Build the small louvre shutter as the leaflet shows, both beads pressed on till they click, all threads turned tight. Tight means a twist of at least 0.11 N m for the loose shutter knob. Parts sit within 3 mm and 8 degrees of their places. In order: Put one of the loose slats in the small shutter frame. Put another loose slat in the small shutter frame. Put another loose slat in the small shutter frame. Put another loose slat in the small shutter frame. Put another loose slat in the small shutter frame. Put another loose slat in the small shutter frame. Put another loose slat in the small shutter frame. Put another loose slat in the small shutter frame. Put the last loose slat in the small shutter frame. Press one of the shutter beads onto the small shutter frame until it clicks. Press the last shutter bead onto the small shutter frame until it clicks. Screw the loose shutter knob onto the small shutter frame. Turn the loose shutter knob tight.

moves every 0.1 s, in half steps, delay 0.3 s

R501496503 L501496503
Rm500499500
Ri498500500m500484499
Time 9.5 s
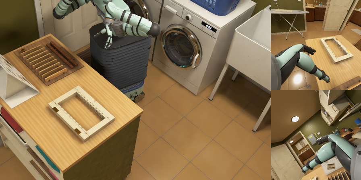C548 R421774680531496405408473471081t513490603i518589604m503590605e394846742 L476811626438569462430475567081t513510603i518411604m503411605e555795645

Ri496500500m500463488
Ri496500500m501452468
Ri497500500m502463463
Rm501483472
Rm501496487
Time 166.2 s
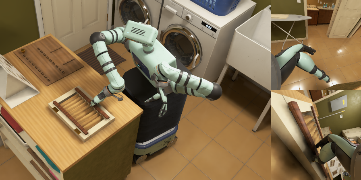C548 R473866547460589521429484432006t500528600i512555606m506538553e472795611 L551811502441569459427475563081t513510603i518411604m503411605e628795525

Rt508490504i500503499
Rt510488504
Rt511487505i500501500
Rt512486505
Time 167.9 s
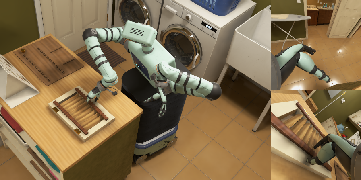C548 R469862549486599509415493448024t513512604i512560605m506537556e461796621 L551811502441569459427475563081t513510603i518411604m503411605e629795526

R498498503498502496500t501501500m500500501
Rt501499500m500500501
Rt501498500
Rm500500501
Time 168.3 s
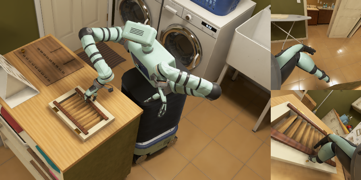C548 R468861550500600500410499457015t511521604i513560605m505537560e456799626 L551811502441569459427475563081t513510603i518411604m503411605e629795526

Rm500500501
R501500503
hold
hold
hold
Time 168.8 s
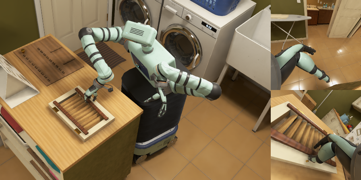C548 R468861550500600500410500457017t512519604i513560605m505537561e455799626 L551811502441569459427475563081t513510603i518411604m503411605e629795526

R509486501t500505500i500495500
R516476501500502500500
Rt500505500i500495500
R504496500t500504500i500494500
Rt500504500i500494500
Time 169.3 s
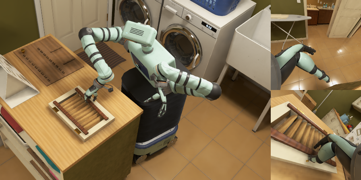C548 R469861550500600500410500457016t512520604i513559605m505537562e456798625 L551811502441569459427475563081t513510603i518411604m503411605e629795526

R501500503t500504500i501494500
R501502503t500504500i501494500
Rt500504500i501494500
R501500503t500504500i501494500
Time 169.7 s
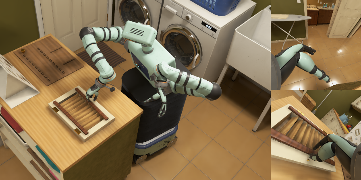C548 R470859550500600500410500457006t513526604i513552606m505537562e457797625 L551811502441569459427475563081t513510603i518411604m503411605e629795526

R501502503t500505500i501495499
R501504503t500505500i500496499
R501506503t500505500
R501510503t500502499
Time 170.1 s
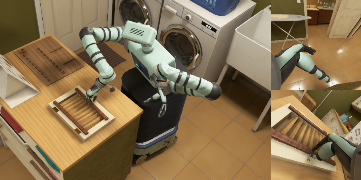C548 R470860550500600500409500457000t513530605i514546606m505537562e457798625 L551811502441569459427475563081t513510603i518411604m503411605e629795526

R501516503t500506498i501493498m500500499
R501524503t501505498i501495498m500500497
R501532503
Rt501505499i501497499m500500497
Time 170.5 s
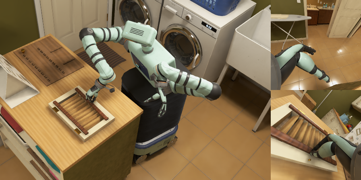C548 R470861550500600500409500457000t513533605i514543605m505537562e457798624 L551811502441569459427475563081t513510603i518411604m503411605e629795526

R502528504t500505499i500499500m500499500
R504516505t500505499i500501500
R504502505t500505499i500502501m500500502
R502488504t500504499m500500502
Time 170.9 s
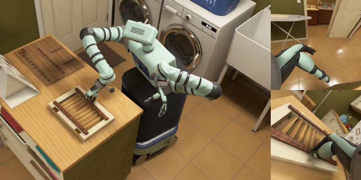C548 R470861550499600498409498458000t512532605i514540604m505537559e457799624 L551811503441569458427475563081t513510603i518411604m503411605e628795525

R502476504
R502476504t501507498i501496498
Rm500500498
hold
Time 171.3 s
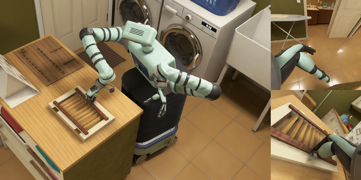C548 R470861550500600500410500457000t512533605i514542605m505536560e457798624 L550811502441569459427475563081t513510603i518411604m503411605e628795525

hold
R507496493497496498500m500500498
R516494482493490496500t500499499i499502500m500500499
R525494473492486495500t500488500i498513501m500500502e497522491
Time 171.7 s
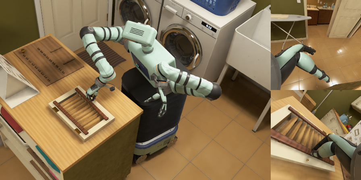C548 R470858550500600500410500457000t512535605i515543605m505536560e457796625 L551811502441569458427475563081t513510603i518411604m503411605e629795526

R529496466490482493500t500481500i498519501m500500504e496528488
R530500465488480492500t500482500i499517500m500500502
R530502465488480492500m500500502
R530504465488482492500t500495500
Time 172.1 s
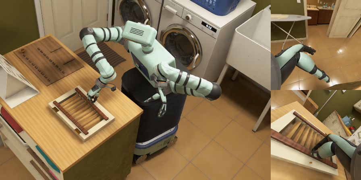C548 R473858546503600496412501452000t512533604i514546605m505536559e457798624 L551811502441569459427475563081t513510603i518411604m503411605e629795526

R530506465488482492500
R526506471490484493500
R520504480492488495500t501501500
R509500489495494497500i500499500
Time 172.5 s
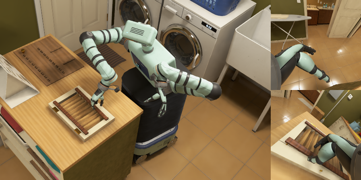C548 R480858537509599489420501439021t512516604i513563605m505536562e457803621 L551811502441569459427475563081t513510603i518411604m503411605e629795525

hold
hold
R502498504
hold
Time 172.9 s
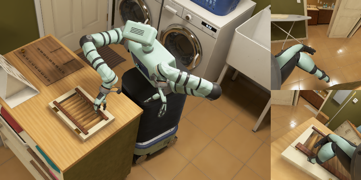C548 R484860532514598485426500433022t513515605i513563605m505536562e458807619 L551811502441569459427475563081t513510603i518411604m503411605e629795526

R502506501498498499500
R503516502
R502518504
R501514503
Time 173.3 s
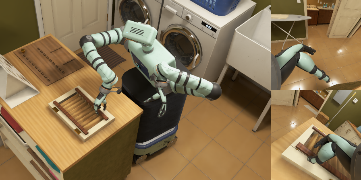C548 R485860532514598485426500433021t513516605i513562605m505536562e458808618 L551811502441569459427475563081t513510603i518411604m503411605e629795525

R501506503
R501500503499500502500
hold
hold
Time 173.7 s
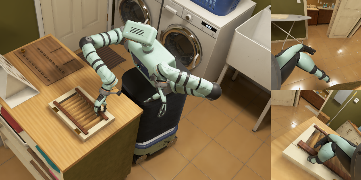C548 R485864532515598485427500432021t513516605i513562605m505536562e457810618 L551811502441569459427475563081t513510603i518411604m503411605e629795525

Rt500502500i500497500
Rt500505500i500495500
hold
Ri500495500
Rt500505500i500495500
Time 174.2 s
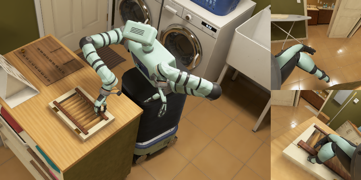C548 R485864532514598485427500432020t513516604i513562605m505536562e457810618 L551811502441569459427475563081t513510603i518411604m503411605e629795525

R499502502t500505500i500495500
Rt500506500i500495500
Rt499507500i499498500
Rt499507499i499500499
